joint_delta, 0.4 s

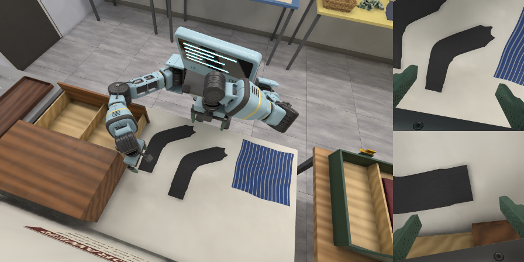R joints 137 40 -89 81 100 -102 129, 589 -262 113, -6 0 -100, 100 5 -6, 110. L joints 159 9 -75 77 -59 115 -101, 433 14 341, 0 0 -100, 0 100 0, 110. Torso joints 276. Base. Camera 845 59 969, -50 -11 -86, -28 96 5

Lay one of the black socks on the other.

R499500499498499500498500 L500499499498499500499500 B505495496
